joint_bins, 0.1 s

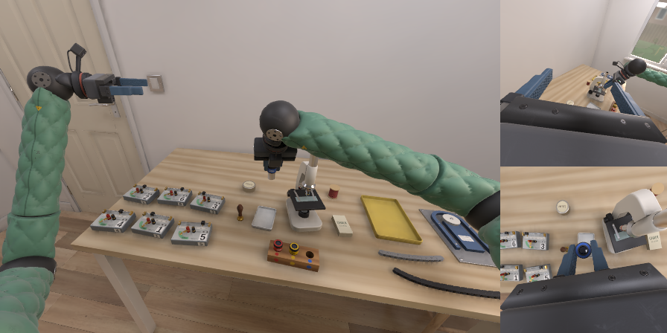R joints 82 21 -71 117 -120 101 74, 691 103 246, 49 11 -87, 22 -97 0, 27. L joints 32 49 21 110 -69 76 -25, 672 498 467, 54 -84 -7, -84 -54 -2, 110. Torso joints 550. Camera 149 29 573, 83 22 -52, 26 -97 0

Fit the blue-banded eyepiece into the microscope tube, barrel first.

137 133 128 128 138 125 124 0 129 128 128 128 128 128 128 255 127
